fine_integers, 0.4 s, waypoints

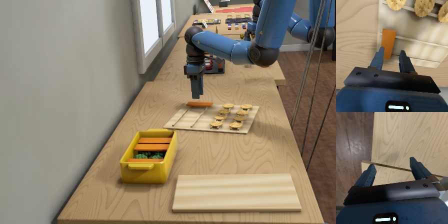R 332 -346 160, 11 -6 -99, 72 70 4, 94. L 471 39 66, -1 1 -100, -10 100 1, 43. Base. Camera -137 1526 568, 42 -84 -33, -90 -42 -7
33196,-34553,16028,11810,27801,-180,9400,47052,3861,6628,1492,-31328,-131,4267,0,0,0

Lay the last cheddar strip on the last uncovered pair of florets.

33188,-34530,16036,11808,27800,-174,9400,47250,2345,6663,1274,-31337,6,4267,-6,-2,0
